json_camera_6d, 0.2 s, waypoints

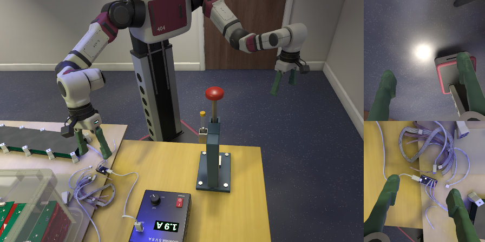R -264 93 743, 13 89 43, -91 -7 42, 80. L 400 -133 964, 9 78 63, -81 42 -41, 100. Camera 609, -9 -78 -63
{"right": {"position": [-0.264, 0.093, 0.743], "rotation": [-0.405, 0.441, -0.801, -0.905, -0.072, 0.419], "gripper": 0.080}, "left": {"position": [0.400, -0.133, 0.964], "rotation": [0.579, 0.472, -0.665, -0.811, 0.420, -0.408], "gripper": 0.100}}

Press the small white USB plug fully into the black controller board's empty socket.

{"right": {"position": [-0.265, 0.090, 0.741], "rotation": [-0.404, 0.433, -0.806, -0.906, -0.069, 0.418], "gripper": 0.080}, "left": {"position": [0.400, -0.133, 0.965], "rotation": [0.579, 0.472, -0.665, -0.811, 0.420, -0.408], "gripper": 0.100}}
